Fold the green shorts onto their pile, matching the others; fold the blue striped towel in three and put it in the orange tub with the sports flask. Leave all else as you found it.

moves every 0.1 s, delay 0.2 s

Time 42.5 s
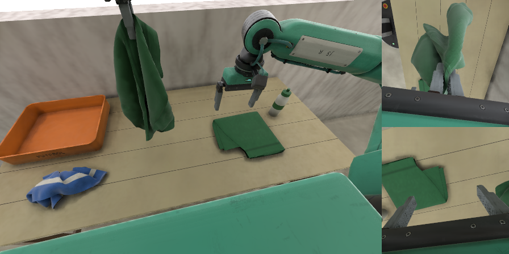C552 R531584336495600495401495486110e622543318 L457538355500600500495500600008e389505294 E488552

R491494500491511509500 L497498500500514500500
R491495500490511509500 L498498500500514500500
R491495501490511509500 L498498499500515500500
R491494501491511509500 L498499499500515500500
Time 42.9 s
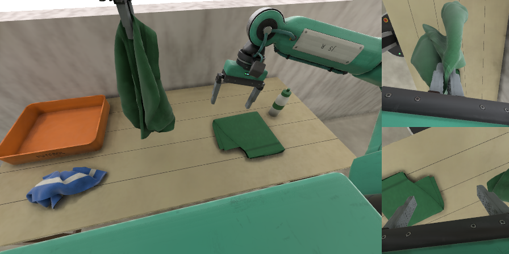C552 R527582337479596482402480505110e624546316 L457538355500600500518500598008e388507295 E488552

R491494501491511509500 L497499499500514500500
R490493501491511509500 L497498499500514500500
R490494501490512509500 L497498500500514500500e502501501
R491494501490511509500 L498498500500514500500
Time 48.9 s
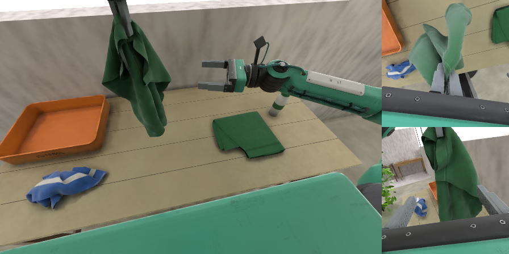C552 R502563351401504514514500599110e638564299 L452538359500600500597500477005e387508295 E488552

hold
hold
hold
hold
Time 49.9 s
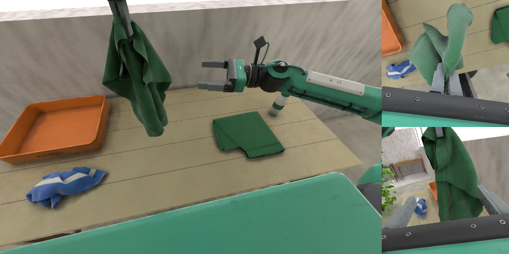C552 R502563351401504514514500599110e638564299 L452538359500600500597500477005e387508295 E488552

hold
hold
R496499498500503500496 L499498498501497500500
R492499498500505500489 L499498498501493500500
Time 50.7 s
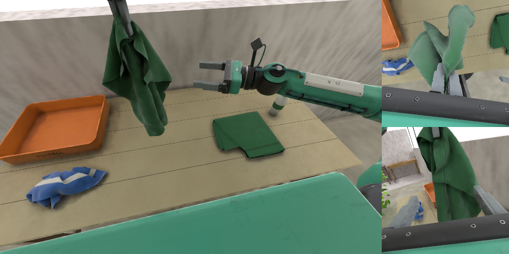C552 R499563351403504522522500597093e637562300 L452538359500600500599500488005e387508295 E488552

R486498496500509500500 L499498498500487500500
R487498496500509500494 L499498498500487500500
R487498497500509500500 L499498498501486500500
R487499497500509500493 L499498499501486500500
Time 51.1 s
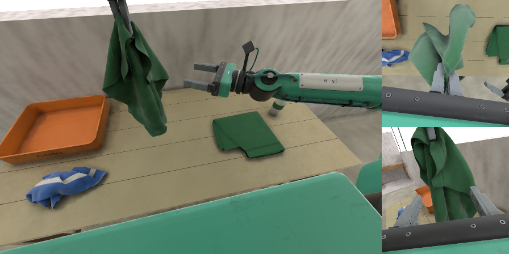C552 R492562350407503536536500593080e633550307 L452538359500600500600500509005e387506294 E488552

R486499497500509500500 L499499499500487500500
R486499497500509500493 L499499498500487499500e502496499
R487499497500509500500 L499499498500487499500
R487498496500509499494 L499498498500487500500
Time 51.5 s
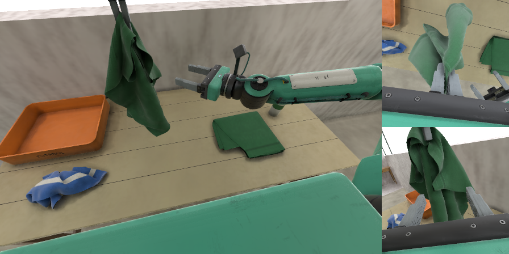C552 R487562350412503548548501588066e626543314 L452538359500600500596500528005e388504293 E488552

R487498497500509499500 L500498498500487500500
R487499497501509500493 L500498498500487500500
R487499497500509500500 L499498498500486500500
R487498496500509500497 L499498499500487500500
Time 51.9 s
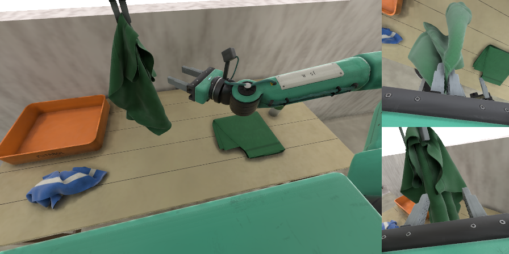C552 R482562349419503559559500581053e616539322 L452538359500600500589500546005e388503293 E488552

R490498496500507500500 L499498498500490500500
R493499497500505500500 L500498498500493500500
R497499498 L500498498501496500500
hold
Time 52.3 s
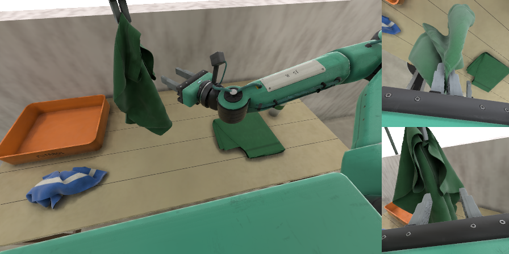C552 R478562348425503566566501575050e608537328 L452538359500600500581500558005e388503292 E488552

hold
hold
hold
hold
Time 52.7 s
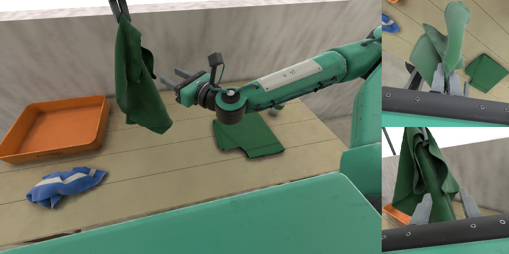C552 R477562348426503567567501574050e606537329 L452538359500600501580499560005e388502292 E488552

hold
hold
hold
hold
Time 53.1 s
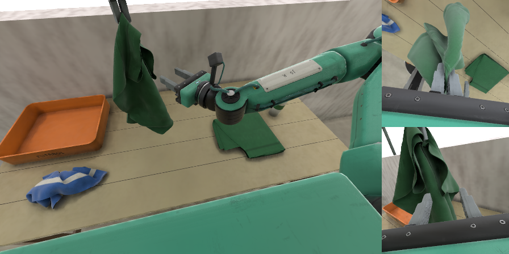C552 R477562348426503567567501574050e606537329 L452538359500600501580499560005e388502292 E488552

hold
hold
hold
hold
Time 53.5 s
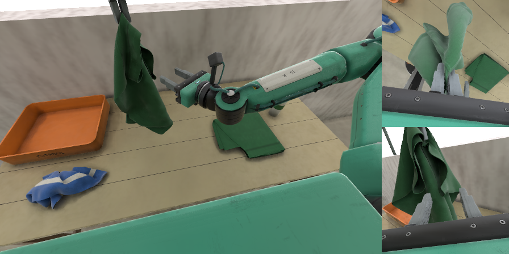C552 R477562348426503567567501574050e606537329 L452538359500600501580499560005e388502292 E488552

hold
hold
hold
hold
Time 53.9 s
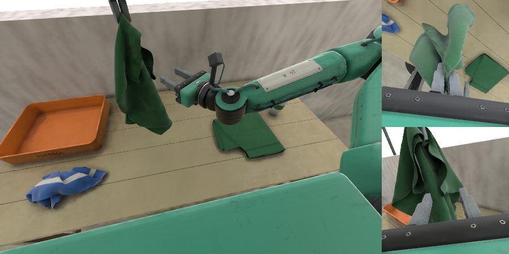C552 R477562348426503567567501574050e606537329 L452538359500600501580499560005e388502292 E488552

hold
hold
hold
hold
hold
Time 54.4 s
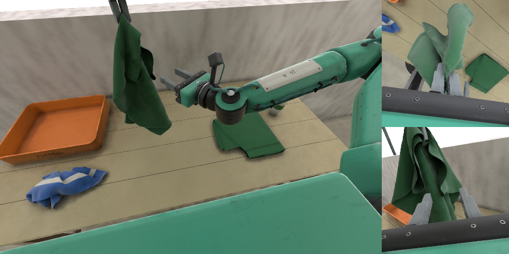C552 R477562348426503567567501574050e606537329 L452538359500600501580499560005e388502292 E488552

hold
hold
hold
hold
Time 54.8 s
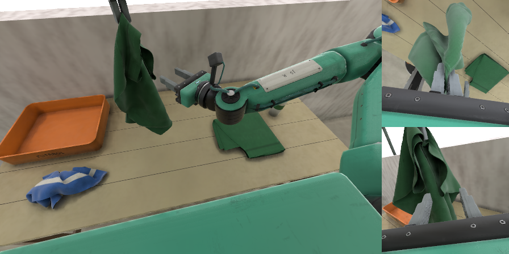C552 R477562348426503567567501574050e606537329 L452538359500600501580499560005e388502292 E488552

hold
hold
hold
hold
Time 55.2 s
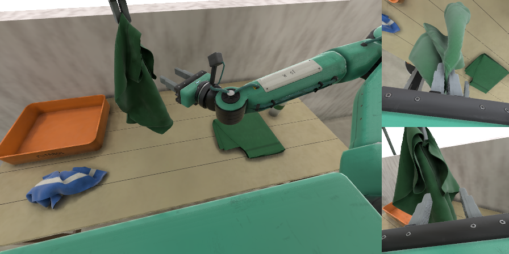C552 R477562348426503567567501574050e606537329 L452538359500600501580499560005e388502292 E488552

hold
hold
hold
hold
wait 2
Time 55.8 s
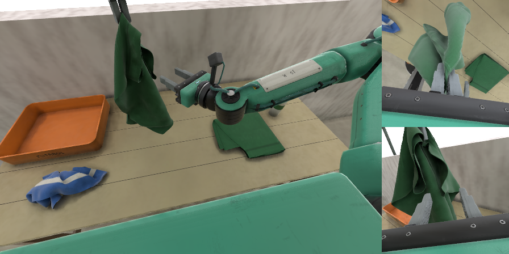C552 R477562348426503567567501574050e606537329 L452538359500600501580499560005e388502292 E488552

hold
hold
hold
hold
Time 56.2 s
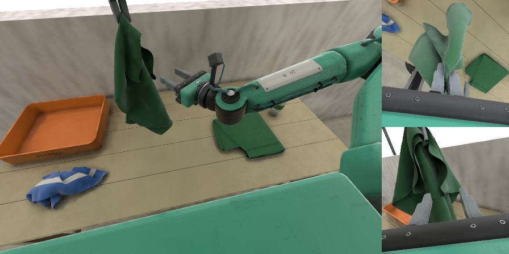C552 R477562348426503567567501574050e606537329 L452538359500600501580499560005e388502292 E488552

hold
hold
hold
hold
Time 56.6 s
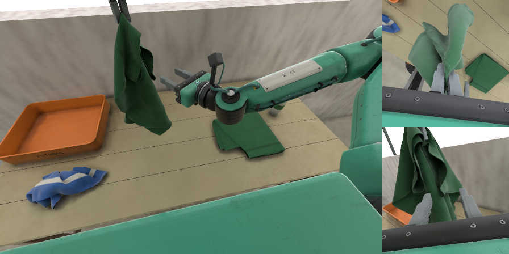C552 R477562348426503567567501574050e606537329 L452538359500600501580499560005e388502292 E488552

hold
R498495502
R496490506500500500496
R493487509
R492486511500500500497
R491486512
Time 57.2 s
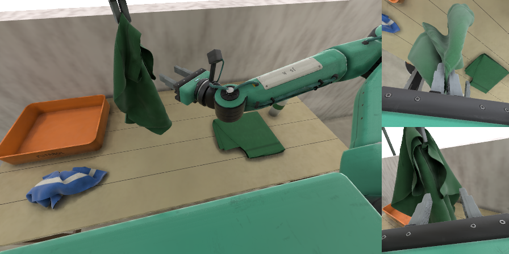C552 R477560349426503567567501574046e606536329 L452538359500600501580499560005e388502292 E488552

R490488513e492490502
R490491512
R489494512
R488496512
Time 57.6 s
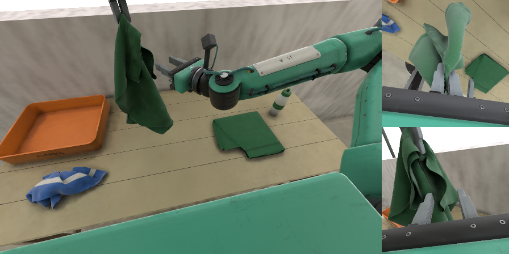C552 R473554356426503567567501574043e602530329 L452538359500600501580499560005e388502292 E488552

R486499512501500500497
R484500512
R483501513
R487502510
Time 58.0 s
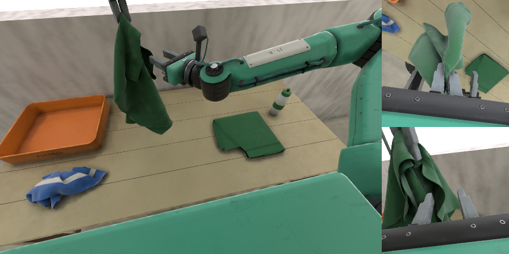C552 R467553362426503567567500574040e597530332 L452538359500600501580499560005e388502292 E488552

R493504508
R498510505
R500517504
R501520502
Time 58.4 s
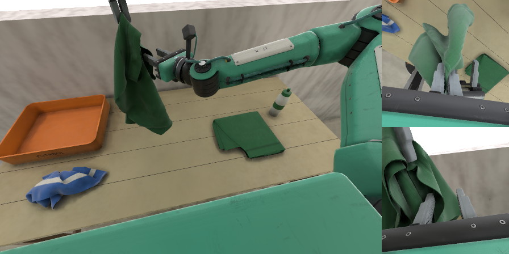C552 R463555366426503567567500574040e594531334 L452538358500600501580499560005e388502292 E488552

R501518500e499511503 L500499499
R501514499e499507502
R501509498e499509502
R501505498e500506501
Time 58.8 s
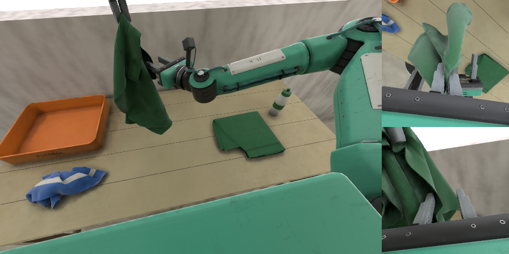C552 R463563368426503567567500574040e593537335 L452538359500600501580499560005e388502292 E488552

Re499501500
Le503499501
hold
hold
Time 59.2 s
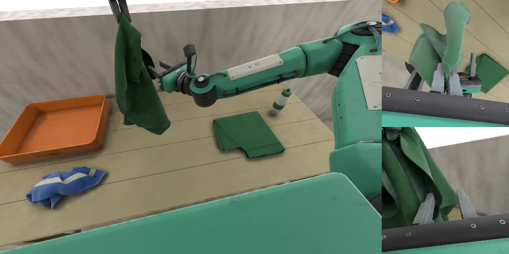C552 R463565368426503567567500574040e593538336 L452538359500600501580499560005e388502292 E488552

hold
hold
hold
R500498499
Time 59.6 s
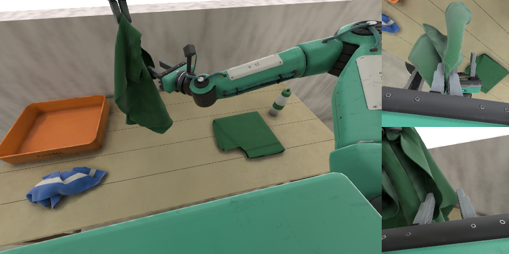C552 R463566368426503567567500574040e593539336 L452538359500600501580499560005e388502292 E488552

hold
R501499499
hold
hold
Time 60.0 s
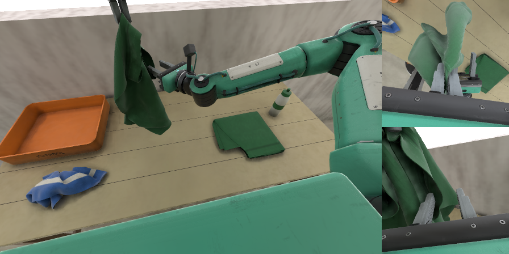C552 R463565368426503567567500574040e593538336 L452538359500600501580499560005e388502292 E488552

hold
hold
hold
hold
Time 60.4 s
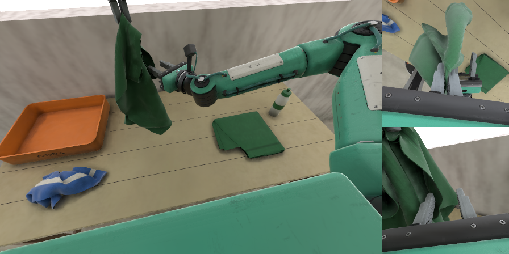C552 R464566368426503567567500574040e593539336 L452538359500600501580499560005e388502292 E488552

hold
hold
hold
hold
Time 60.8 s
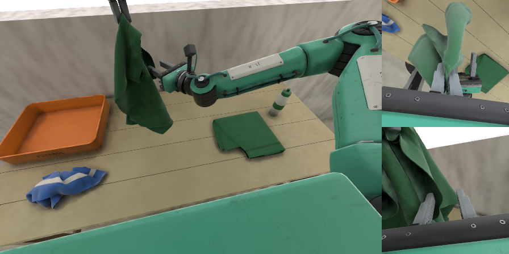C552 R464566368426503567567500574040e593539336 L452538359500600501580499560005e388502292 E488552

hold
hold
hold
hold
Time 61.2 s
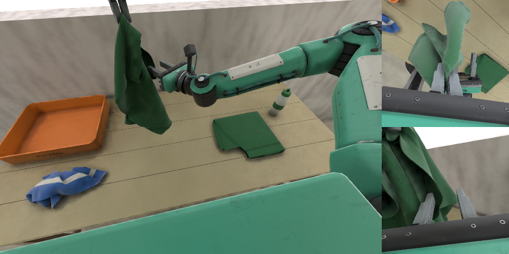C552 R464566368426503567567500574040e593539336 L452538359500600501580499560005e388502292 E488552

hold
hold
hold
hold
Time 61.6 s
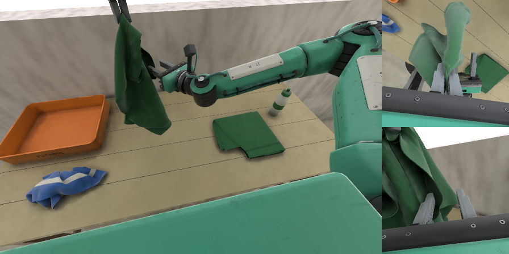C552 R463566368426503567567500574040e593539336 L452538359500600501580499560005e388502292 E488552

hold
hold
hold
hold
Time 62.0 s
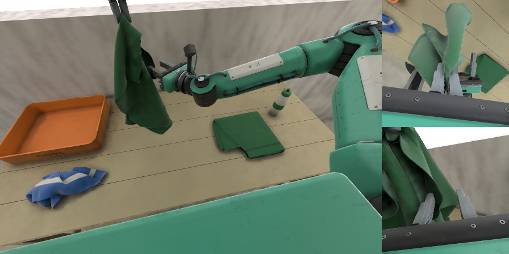C552 R463566368426503567567500574040e593539336 L452538359500600501580499560005e388502292 E488552

hold
hold
hold
hold
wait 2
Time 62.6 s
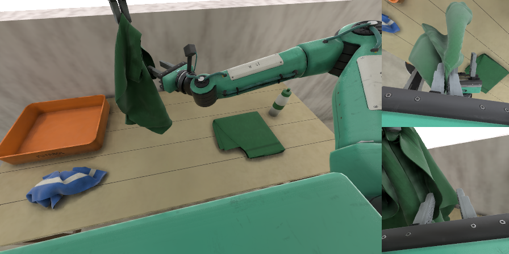C552 R463566368426503567567500574040e593539336 L452538359500600501580499560005e388502292 E488552

hold
hold
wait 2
R498499498500500500492
R497499498500500500479
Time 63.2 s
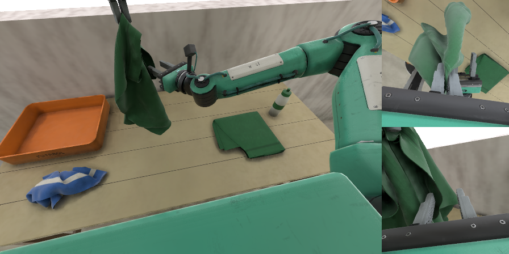C552 R464566368426503567567500574040e593539336 L452538359500600501580499560005e388502292 E488552

R496499497
R495499497500500500489
R495499496
R495499496500500500495
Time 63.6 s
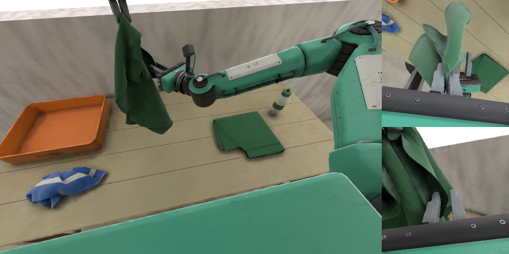C552 R462566367426503567567500574006e592539336 L452538359500600501580499560005e388502292 E488552

R496499497
R497499498
hold
hold
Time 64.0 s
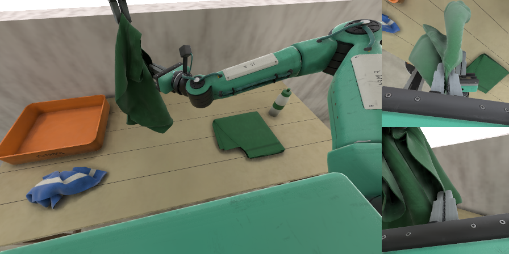C552 R460566367426503567567500574002e590538337 L452538359500600501580499560005e388502292 E488552

hold
hold
hold
hold
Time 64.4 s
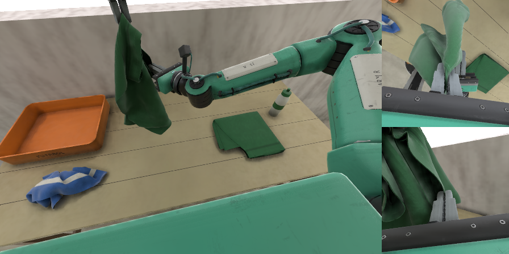C552 R460566367426503567567501574002e590538337 L452538359500600501580499560005e388502292 E488552

hold
hold
hold
hold
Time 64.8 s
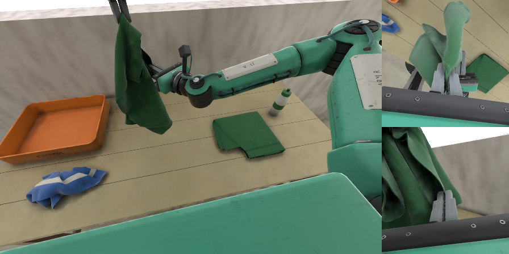C552 R460566367426503567567500574002e590538337 L452538359500600501580499560005e388502292 E488552

hold
hold
hold
hold
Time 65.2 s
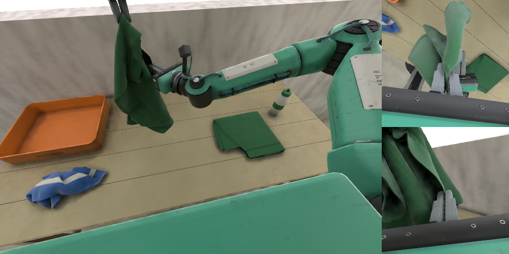C552 R460566367426503567567500574002e590538337 L452538359500600501580499560005e388502292 E488552

hold
hold
hold
hold
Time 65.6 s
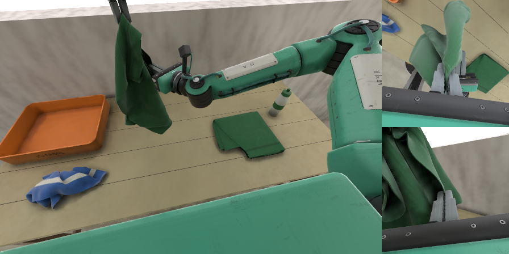C552 R460566367426503567567500574002e590538337 L452538359500600501580499560005e388502292 E488552

hold
hold
hold
hold
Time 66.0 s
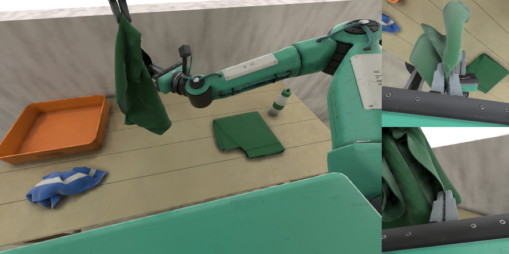C552 R460566367426503567567500574002e590538337 L452538359500600501580499560005e388502292 E488552

hold
hold
hold
hold
